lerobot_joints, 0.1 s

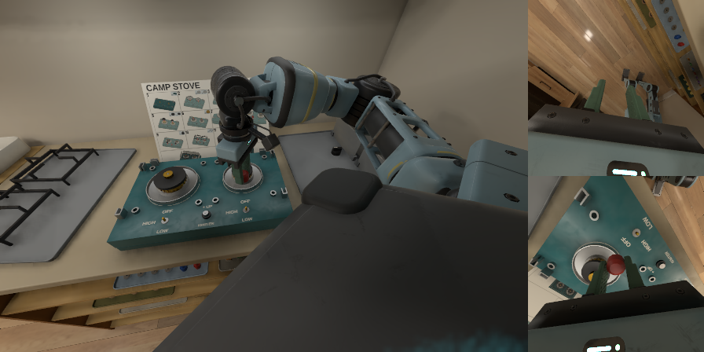R joints 112 57 -78 121 -84 99 -139, 417 -252 142, -1 1 -100, -40 92 1, 30. L joints 125 71 -77 125 -72 107 -124, 367 329 220, 0 0 -100, -2 -100 0, 38. Torso joints 439. Base. Head -46 46. Camera 152 -58 472, 48 -50 -72, -72 -70 0
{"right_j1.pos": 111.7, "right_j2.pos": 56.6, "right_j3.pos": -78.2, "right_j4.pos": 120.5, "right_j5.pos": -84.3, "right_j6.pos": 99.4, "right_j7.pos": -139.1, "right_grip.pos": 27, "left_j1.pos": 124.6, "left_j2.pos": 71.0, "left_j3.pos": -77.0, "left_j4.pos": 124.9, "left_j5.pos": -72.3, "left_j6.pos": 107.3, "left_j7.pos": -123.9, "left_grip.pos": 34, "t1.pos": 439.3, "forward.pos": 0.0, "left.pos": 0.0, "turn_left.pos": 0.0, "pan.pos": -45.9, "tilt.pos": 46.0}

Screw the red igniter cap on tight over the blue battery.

{"right_j1.pos": 110.7, "right_j2.pos": 48.3, "right_j3.pos": -78.3, "right_j4.pos": 119.0, "right_j5.pos": -85.8, "right_j6.pos": 98.9, "right_j7.pos": -144.7, "right_grip.pos": 16, "left_j1.pos": 124.6, "left_j2.pos": 71.0, "left_j3.pos": -77.0, "left_j4.pos": 124.9, "left_j5.pos": -72.3, "left_j6.pos": 107.3, "left_j7.pos": -123.9, "left_grip.pos": 34, "t1.pos": 439.4, "forward.pos": 0.0, "left.pos": 0.0, "turn_left.pos": 0.0, "pan.pos": -45.9, "tilt.pos": 46.0}
